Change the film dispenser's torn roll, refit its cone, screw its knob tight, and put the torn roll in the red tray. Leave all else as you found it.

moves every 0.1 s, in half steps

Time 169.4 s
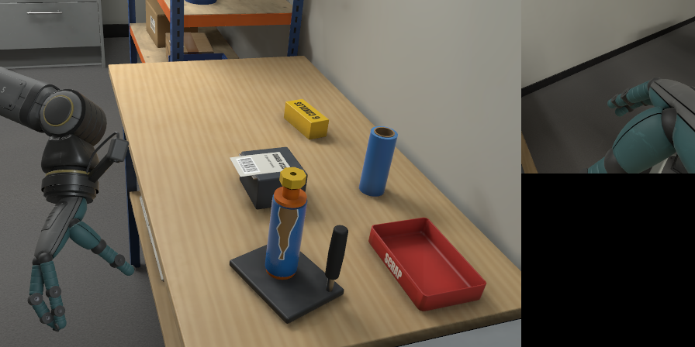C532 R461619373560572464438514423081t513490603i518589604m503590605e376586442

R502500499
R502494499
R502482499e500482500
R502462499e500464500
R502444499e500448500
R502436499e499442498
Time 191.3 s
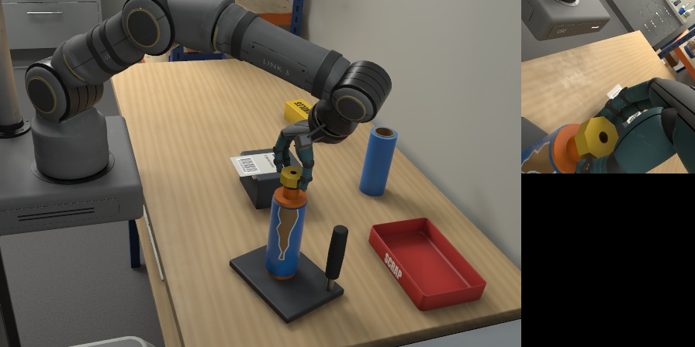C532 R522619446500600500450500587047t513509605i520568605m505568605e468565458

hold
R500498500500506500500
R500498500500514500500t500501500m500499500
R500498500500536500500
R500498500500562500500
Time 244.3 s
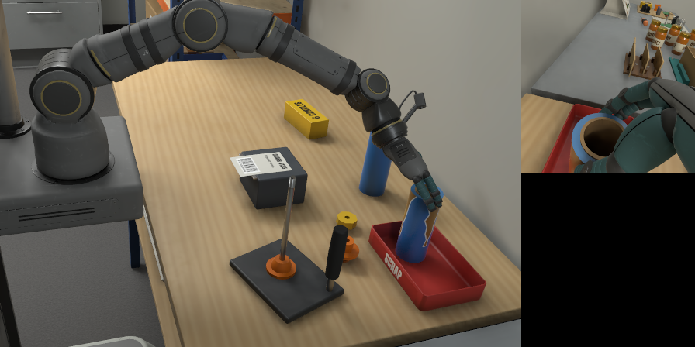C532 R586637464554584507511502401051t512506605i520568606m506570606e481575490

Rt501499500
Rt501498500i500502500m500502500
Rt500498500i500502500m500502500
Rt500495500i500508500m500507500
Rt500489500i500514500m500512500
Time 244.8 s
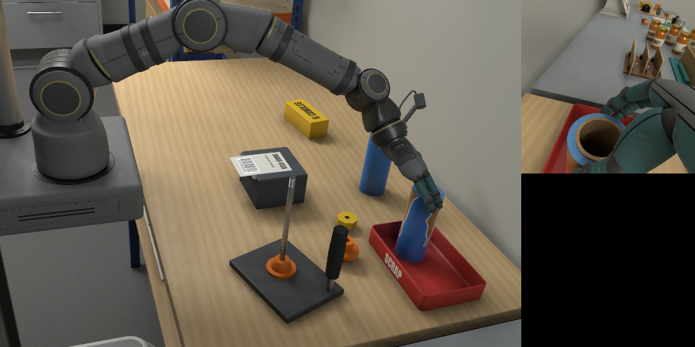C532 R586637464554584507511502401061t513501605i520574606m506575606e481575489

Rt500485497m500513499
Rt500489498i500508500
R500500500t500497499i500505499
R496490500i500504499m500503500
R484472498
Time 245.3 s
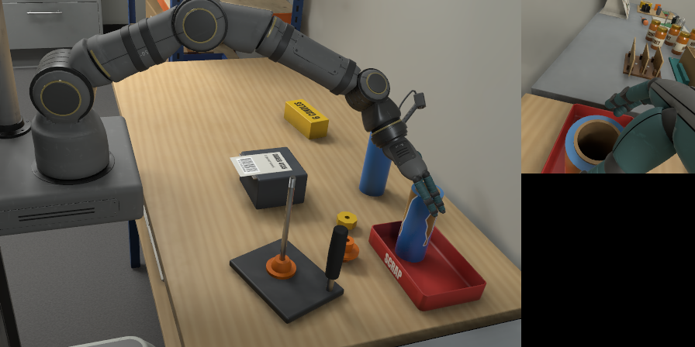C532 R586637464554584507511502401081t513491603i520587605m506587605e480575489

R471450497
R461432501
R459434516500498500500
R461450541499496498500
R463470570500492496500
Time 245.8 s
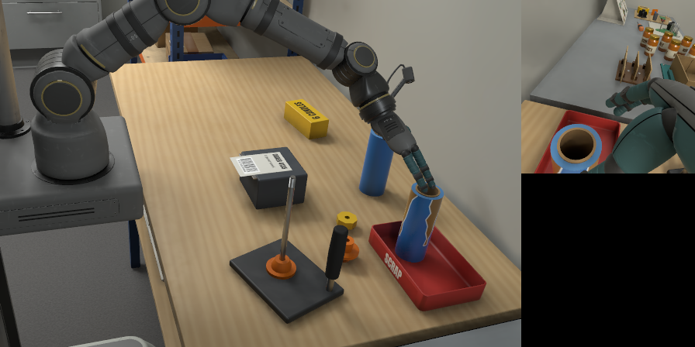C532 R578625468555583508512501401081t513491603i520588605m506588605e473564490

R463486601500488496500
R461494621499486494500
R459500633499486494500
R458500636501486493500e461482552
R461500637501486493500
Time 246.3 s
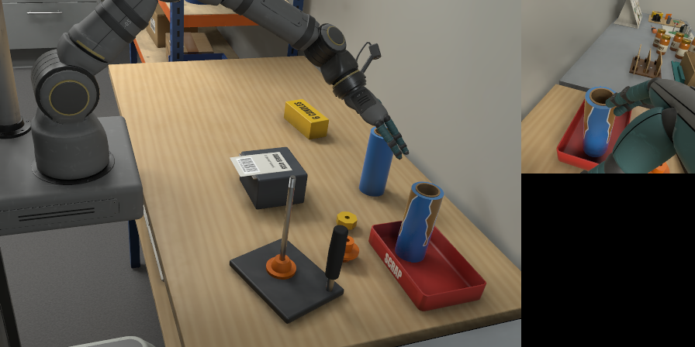C532 R570624493558580513522501402081t513491603i520588605m506588605e465558499

R461500632501486493500
R464500622499486494500
R469500605500488496500
R476500580501490497500
R484500555
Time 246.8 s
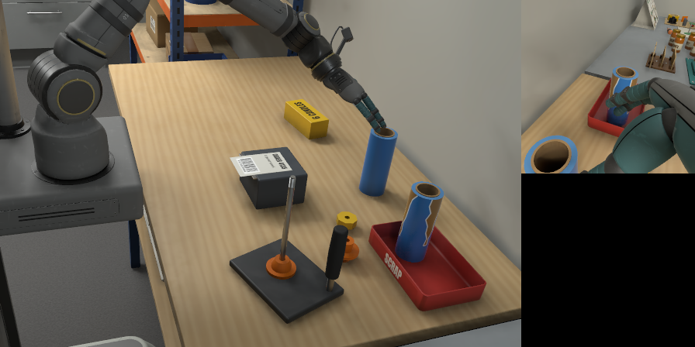C532 R564624515560578518530500405081t513491603i520588605m506588605e460557506

hold
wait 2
R500500500
hold
R502502499t500505501i500496500m500497500
R511518500t500506502i500497501m500499501
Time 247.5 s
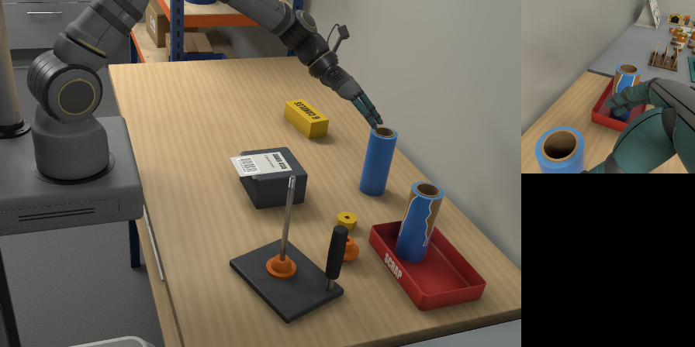C532 R563624518560578519530500405081t513492603i520587605m506587605e459557507

R522540501t500514503i500494502m500495501
R537564504t500502500i500498500m500497500
R545578504t500508501i499495501m500496500
R546576506t500514501i499492501m500493500
R543568508t500498499i500501499m500499499
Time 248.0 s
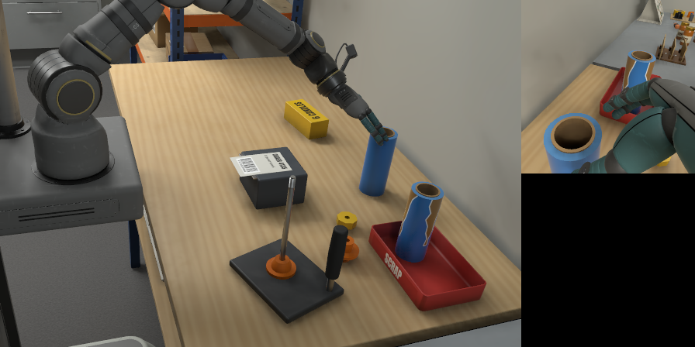C532 R570636519559578519530500405065t513504606i520580606m506582606e466565510

R536554508t500498499i500500499m500496500
R532544508i501501498m500496499
R522528506t500500499i500498499m500495500
Rt500502500i500496500m500495500
Rt500503499i500494500m500495500
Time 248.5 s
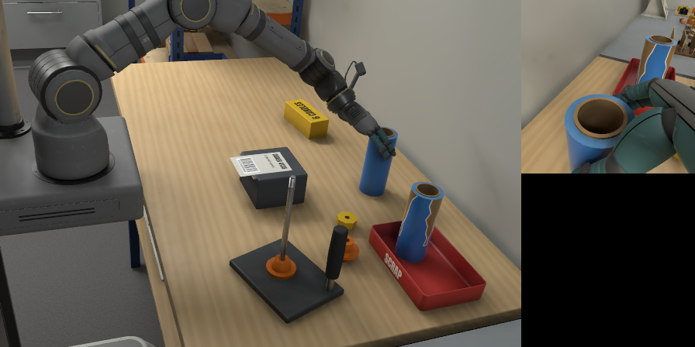C532 R576645520559578519530500405061t513503605i520578605m506575605e472574512

Rt500504500i500494500m500495500
Ri500495500m500495500
Rt500499500i500495500m500495500
Ri500495500m500501500
Ri500495500m500501500
R499490498t500504500i500499500m500498500e493494505
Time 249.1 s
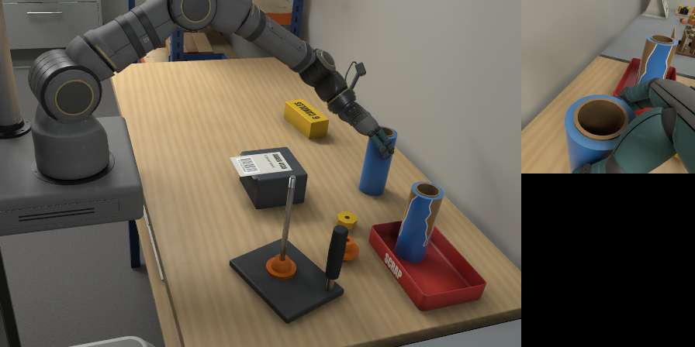C532 R576645520560578519530500405055t513503604i520569605m506572605e472574512

R499468498t500514500i500495500m500493499
R493440490499502498500t501523498i499491499m500489498
R479416472499506498500t502525497i499489499m500488498
R463404450500510500500t502525496i499487498m499487497
R448406429500516500500m499486497
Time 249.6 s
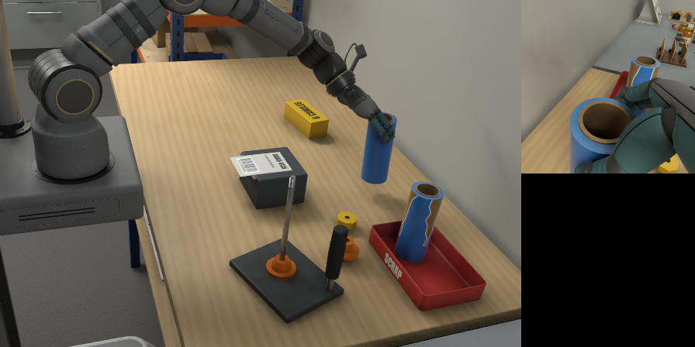C532 R572631516561578517527500404050t512507604i520568605m505570605e468567510

R438410416500520500500
R433416409500522500500
R431416406500522500500
R432418403501524502500
R432418403501524502500
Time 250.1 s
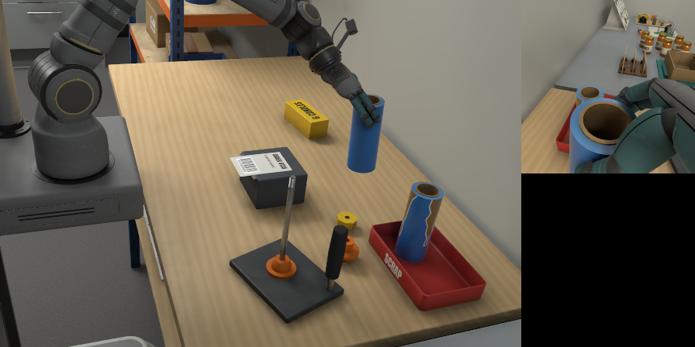C532 R559614497563578508513500401050t512507604i520568605m505569605e455552501

R433418405501524502500
R431418406500522500500
R431416406498524501500
R431416406498524501500
R433416405498524501500
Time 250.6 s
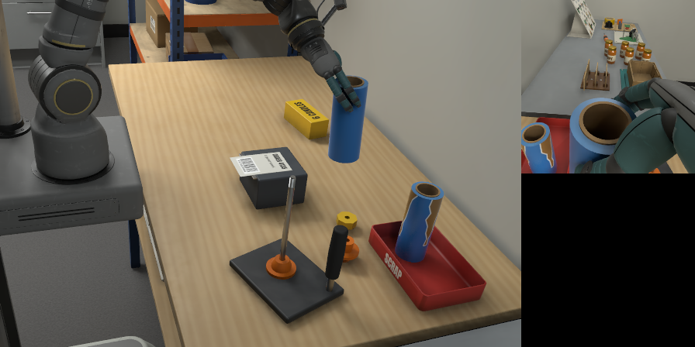C532 R545598478563578498497500400050t512507604i520568605m505569605e442543491

R433418405500522500500
R432420403500522500500
R430426404500522500500
R429440400501524502500
R429456402501522502500
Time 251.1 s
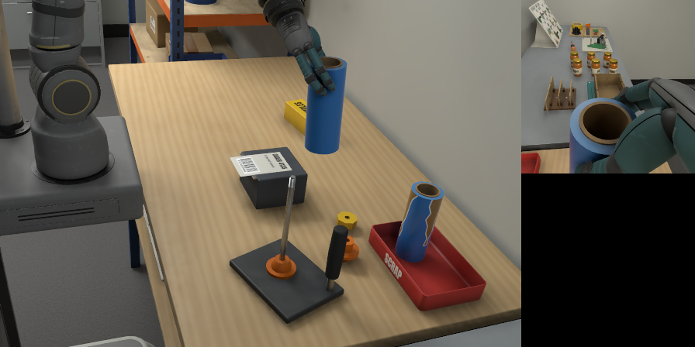C532 R531583458562578488481500402050t512507604i520568605m505569605e428540482

R437476410500520500500
R448492425500516500500
R464508448
R478514470498506501500
hold
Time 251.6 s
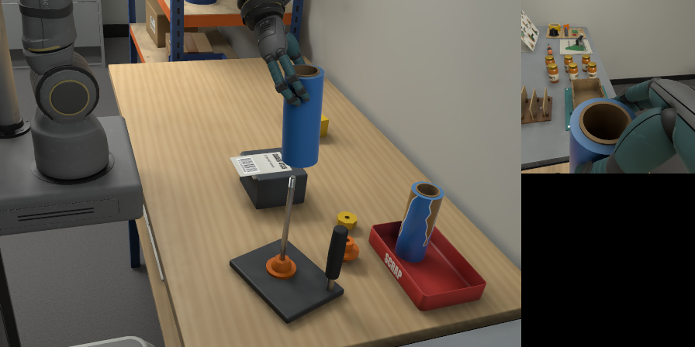C532 R522583446561578483473500404050t512507604i520568605m505569605e421540478

R498504494t503525497
R501500497500502500500
R502500499
hold
R503502501501500502500
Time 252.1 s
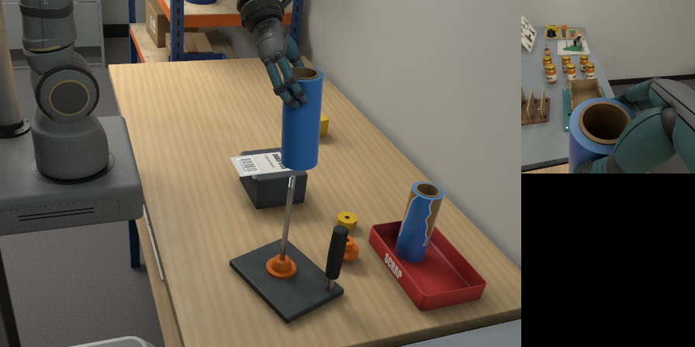C532 R521583445561578482472500404050t513506605i520568605m505569605e421540478

R504514498501500508500
R507532495502500514500
R507562495502500514500
R506588498
R502610499
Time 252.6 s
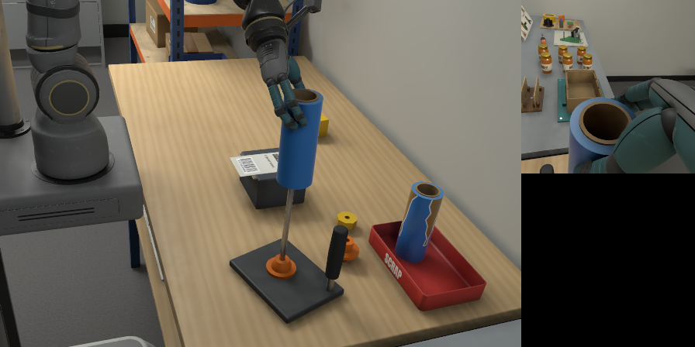C532 R522594445555582483472499404050t513506605i520568605m505569605e425540479

R502620499
R502628499
R500634500
R500630500
R500622500
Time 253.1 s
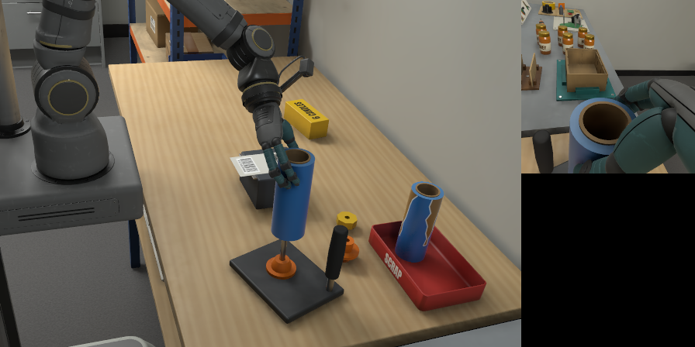C532 R523620445555582483472499404050t513506605i520568605m505569605e435541484

R500600500
R498578501e549518529
R498556501
R498542501
R500532500t501525496i498488498m501487497
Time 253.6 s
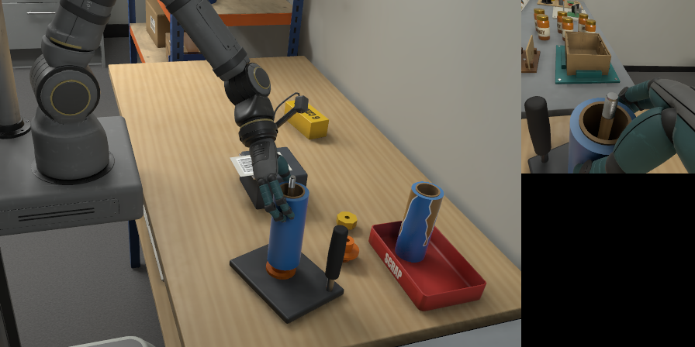C532 R522635445555582483472499404050t513506605i520568605m505569605e446544489

R502530499t500520498i498490499m501490498
R502520499t500508500i500496500m500496500
Rt500499500i501500500m499500500
Rt501499500i501501500m499501500
R500500500t501499500i500502500m500502500
Rt501499500i500503500m500502500
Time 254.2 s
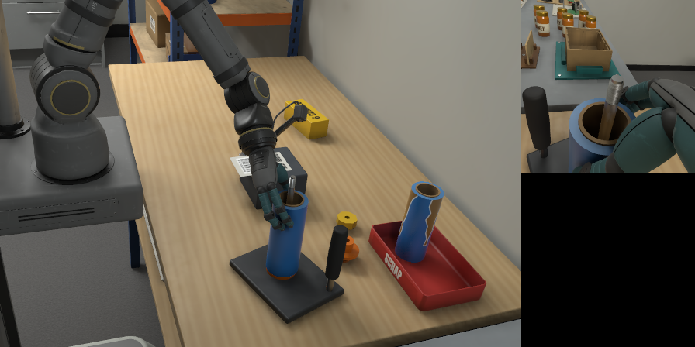C532 R522638445555582483472499404055t513504605i520570605m505571606e449546490

Rt500496500i500506500m500506500
Rt500491500i500512500m500511500
Rt499488499i500514500m500514500
Rt499492500
Ri500505500
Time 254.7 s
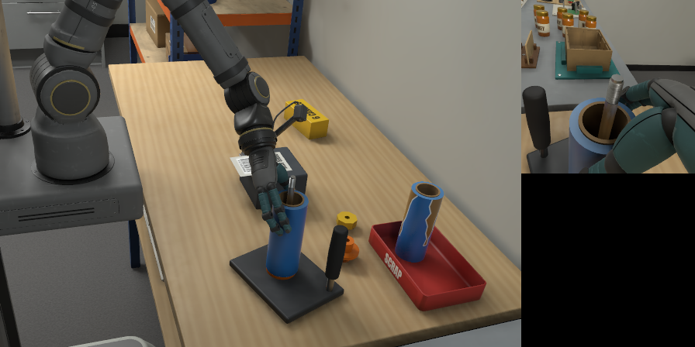C532 R522638445555582483472499404081t513492604i520586605m505586606e449546490

R498494501t500501500m501501499
R488478503
R475456507
R459432511
R453418518501500502500
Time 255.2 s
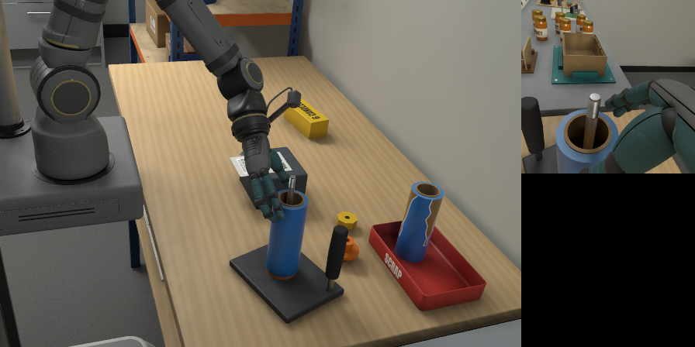C532 R518631446555582483472499404080t513494604i520586605m506586605e442543487

R459424531502498506500
R475442548502494510500
R498466575503490516500
R520482598501486523500
R551492609502482530500
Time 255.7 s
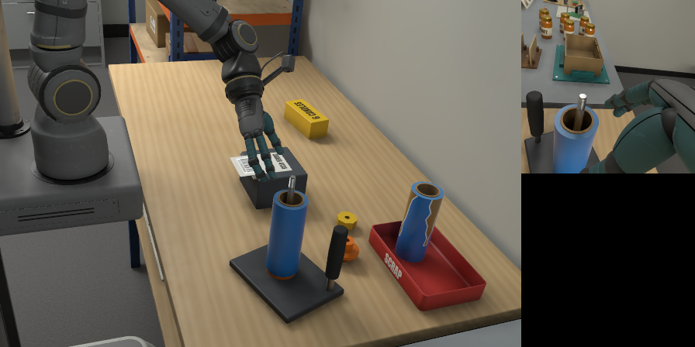C532 R515621459548587487478498403080t513494604i520586605m506586605e430540483

R579498603504480533500
R605508581504478535500
R620522555504478535500
R616548522504478535500
R605576492504478533500
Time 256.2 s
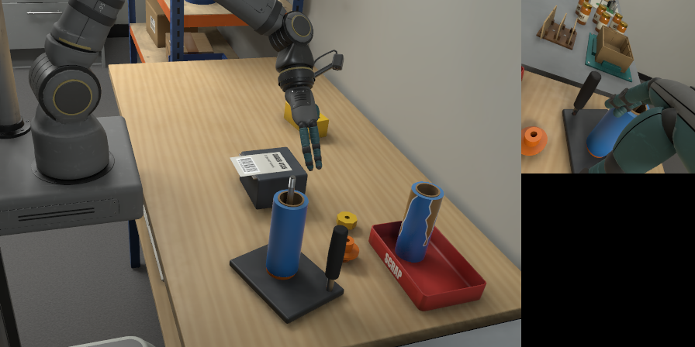C532 R535625473526596494493496400080t513494604i520586605m506586605e450547494

R589600468505478533500
R577612456505478531500
R566610452504480529500
R556600454502482525500t500505500i500498500m500496500e582578469
R542580462502486519500t500510500i500492500m500490500e563564464
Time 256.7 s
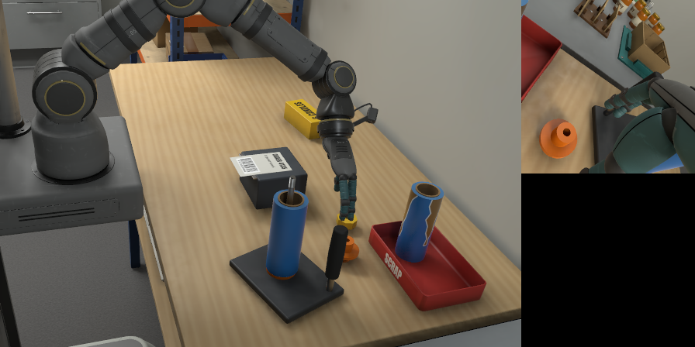C532 R549647465505600499507499400076t513496604i520584606m506584605e471563494

R531558471501490513500t500506501i500490500m500488501e545548463
R518532481t500506500i500491499m500494500
R509514490501498502500t500504500i500497500m500496500
Rt500501500i500501500m500499500
Rt500508500i499497500m500495500
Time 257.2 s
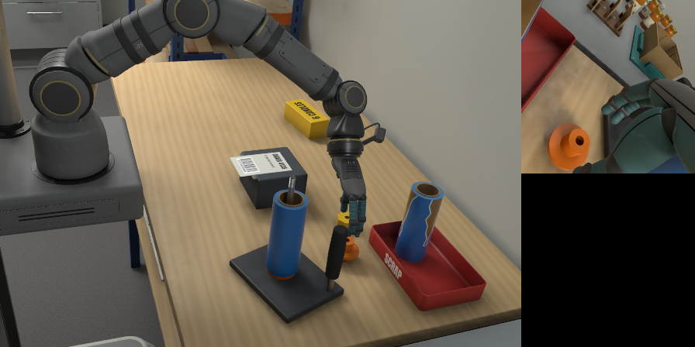C532 R552652462501600500511500401059t513503605i520576606m506574605e477569489

Rt500501500i500498500m500499500
Rt500509500i500496500m500496500
R500510496t500502500i500497500m500496500
R502526490t500504500i500495500
R504542485i500495500m500497500
